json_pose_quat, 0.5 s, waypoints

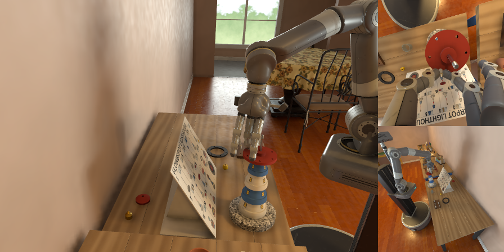R 371 372 298, -1 7 -100, -20 98 7, 3, tips 0 -14 175, 30 96 176, 0 12 178, -30 95 176. Base. Camera 72 1185 759, 50 -75 -43, -83 -56 1
{"arm": {"position": [0.371, 0.372, 0.298], "rotation": [0.000, 0.101, -0.994, -0.036], "gripper": 0.003, "thumb": [0.000, -0.014, 0.175], "index": [0.030, 0.096, 0.176], "middle": [0.000, 0.012, 0.178], "ring": [-0.030, 0.095, 0.176]}, "base": [0.000, 0.000, 0.000]}

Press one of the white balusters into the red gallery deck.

{"arm": {"position": [0.372, 0.371, 0.288], "rotation": [0.020, 0.100, -0.994, -0.044], "gripper": 0.000, "thumb": [0.000, 0.012, 0.161], "index": [0.030, 0.095, 0.176], "middle": [0.000, -0.028, 0.153]}}
